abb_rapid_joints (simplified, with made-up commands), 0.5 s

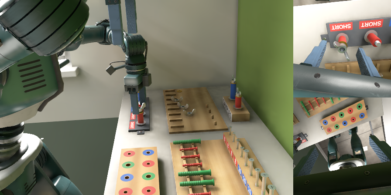R joints 113 20 -68 97 -62 115 -92, 349 -50 1229, 0 0 -100, 0 -100 0, 110. L joints 51 79 -60 140 79 -90 52, 287 281 926, 1 0 -100, 14 99 0, 64. Torso joints 403. Base. Camera 512 -681 1333, -19 92 -36, 98 18 -7
T_ROB_R: MoveAbsJ [113.2,19.9,-67.9,97.0,-62.0,114.9,-92.2], v10, fine, tool0;
T_ROB_R: g_MoveTo 110.0;
T_ROB_L: MoveAbsJ [51.4,78.7,-60.2,140.3,78.8,-90.1,51.6], v10, fine, tool0;
T_ROB_L: g_MoveTo 64.5;
Set_torso [402.7];
Set_base [0.0,0.0,0.0];

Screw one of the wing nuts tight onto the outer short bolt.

T_ROB_L: MoveAbsJ [51.4,78.7,-60.2,140.3,78.8,-90.1,51.7], v10, fine, tool0;
T_ROB_L: g_MoveTo 13.0;
